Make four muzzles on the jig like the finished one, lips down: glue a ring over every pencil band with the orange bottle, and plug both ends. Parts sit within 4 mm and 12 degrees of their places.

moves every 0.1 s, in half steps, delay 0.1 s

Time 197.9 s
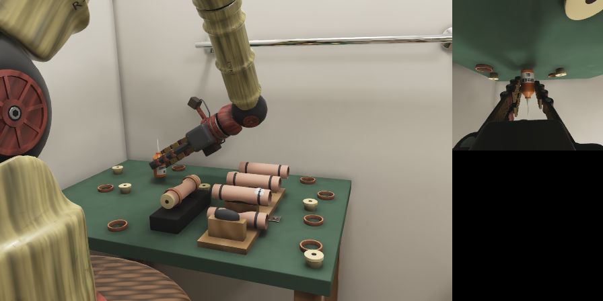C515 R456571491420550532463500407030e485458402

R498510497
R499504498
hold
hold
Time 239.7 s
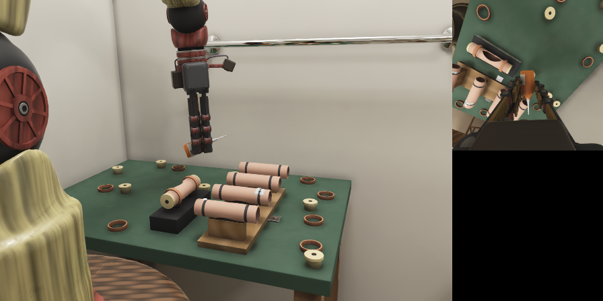C515 R485552464499600500481500598030e463423379

R560480444494536569500
R558482445498536568500
R557484443504536567500
R556484442508536565500
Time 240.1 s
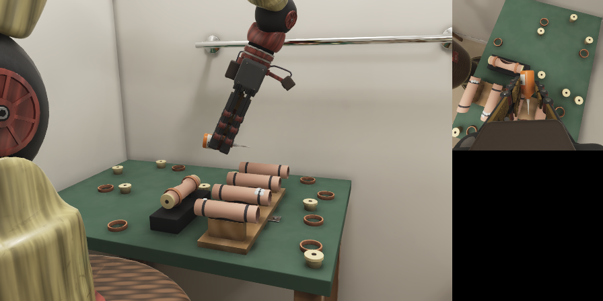C515 R496548455459591502503500600030e483426376

R552488442511534563500
R548494447514532559500
R537506455512526548500
R526514469510520533500
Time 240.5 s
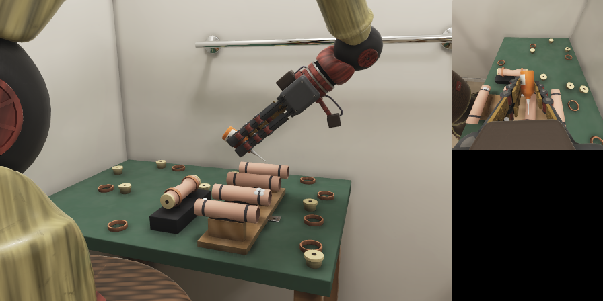C515 R507546444427565522528499596030e502433370

R511518480507512519500
R501516490
R498508497501500502500
hold
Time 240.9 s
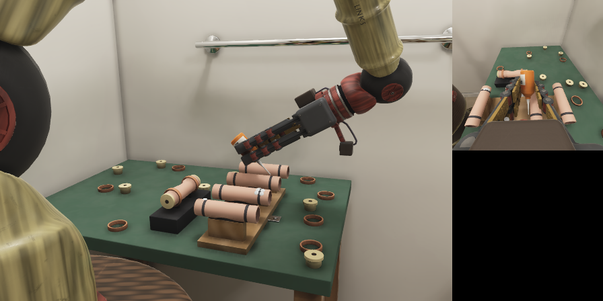C515 R511550440420550532537500593030e511440368

hold
hold
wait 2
R496496498
R495496499
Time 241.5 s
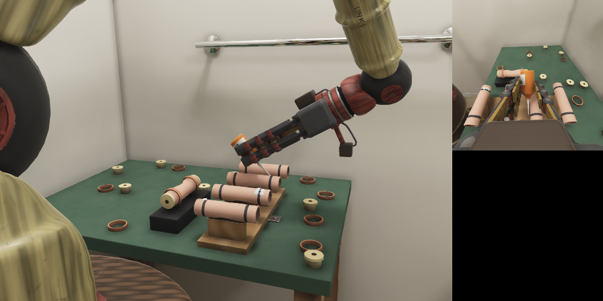C515 R511550439420550532537500593030e511440369

hold
hold
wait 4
R498502501
R499506505
